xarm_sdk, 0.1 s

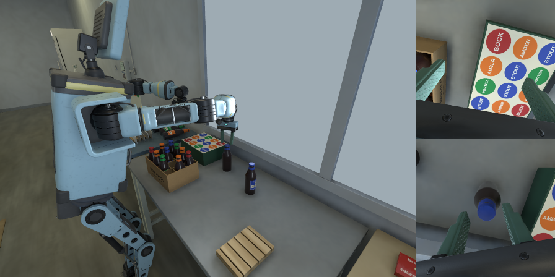R 606 -187 953, -9 -6 -99, -42 91 -1, 47. L 529 145 992, 1 -1 -100, 100 1 1, 110. Base. Camera -82 -933 1444, 54 73 -42, 79 -61 -3
right.set_servo_cartesian([605.5, -186.5, 953.1, -179.3, -6.2, -155.1])
right.set_gripper_position(366)
left.set_servo_cartesian([528.9, 145.4, 992.4, 179.4, 0.7, 90.4])
left.set_gripper_position(849)
base.move(0.0, 0.0, 0.0)

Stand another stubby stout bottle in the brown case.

right.set_servo_cartesian([607.6, -185.0, 936.0, -179.3, -6.1, -155.1])
left.set_servo_cartesian([529.0, 145.4, 992.3, 179.4, 0.7, 90.4])
base.move(-0.1, 0.0, 0.0)
